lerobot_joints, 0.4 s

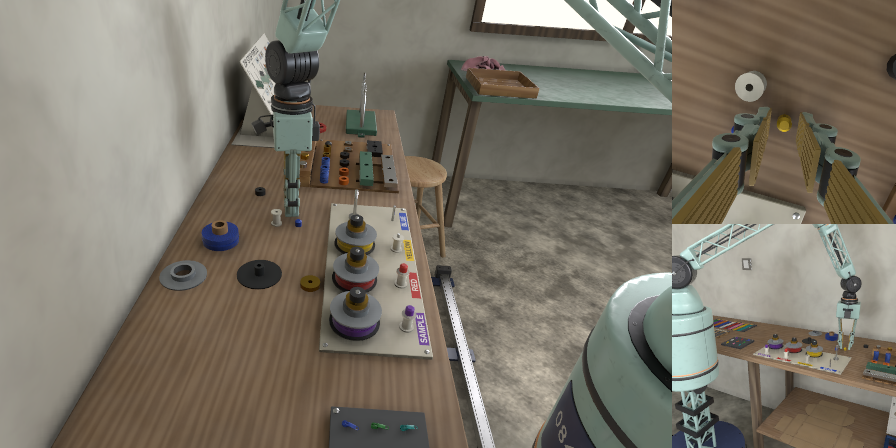R joints 52 57 95 0 28 -62, 543 -649 34, 0 1 -100, 17 -98 -1, 30. Torso joints 228. Base. Camera 435 312 610, 0 -84 -55, -100 -4 6
{"j1.pos": 51.7, "j2.pos": 57.3, "j3.pos": 95.0, "j4.pos": 0.0, "j5.pos": 28.0, "j6.pos": -61.7, "grip.pos": 17, "t1.pos": 227.6, "forward.pos": 0.0, "left.pos": 0.0, "turn_left.pos": 0.0}

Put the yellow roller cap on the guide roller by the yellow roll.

{"j1.pos": 51.7, "j2.pos": 58.0, "j3.pos": 95.0, "j4.pos": 0.0, "j5.pos": 27.2, "j6.pos": -61.7, "grip.pos": 17, "t1.pos": 227.7, "forward.pos": -0.1, "left.pos": -0.1, "turn_left.pos": 0.0}
